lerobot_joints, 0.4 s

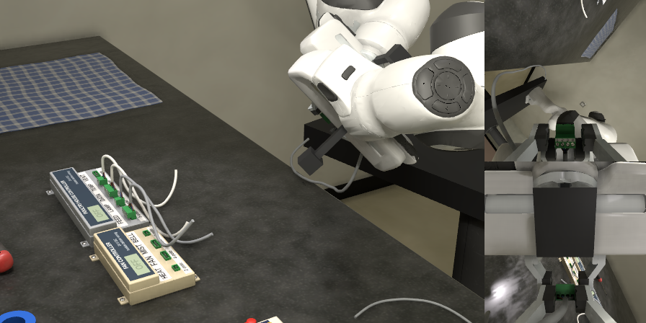R joints -13 39 62 101 -122 42 -128, 680 91 222, 89 24 -39, 46 -52 72, 19. L joints -43 85 94 86 -26 68 -127, 704 96 210, -26 -86 -45, 46 -52 72, 33. Camera 1434 773 598, -58 -70 -42, -76 65 -2
{"right_j1.pos": -13.1, "right_j2.pos": 39.4, "right_j3.pos": 61.7, "right_j4.pos": 100.6, "right_j5.pos": -122.4, "right_j6.pos": 41.8, "right_j7.pos": -127.8, "right_grip.pos": 24, "left_j1.pos": -42.9, "left_j2.pos": 84.7, "left_j3.pos": 93.6, "left_j4.pos": 86.2, "left_j5.pos": -25.8, "left_j6.pos": 68.0, "left_j7.pos": -127.5, "left_grip.pos": 41}

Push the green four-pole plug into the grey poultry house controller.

{"right_j1.pos": -14.5, "right_j2.pos": 38.4, "right_j3.pos": 61.9, "right_j4.pos": 101.3, "right_j5.pos": -122.2, "right_j6.pos": 40.7, "right_j7.pos": -127.6, "right_grip.pos": 0, "left_j1.pos": -43.0, "left_j2.pos": 82.8, "left_j3.pos": 93.6, "left_j4.pos": 82.4, "left_j5.pos": -26.3, "left_j6.pos": 72.3, "left_j7.pos": -130.1, "left_grip.pos": 91}
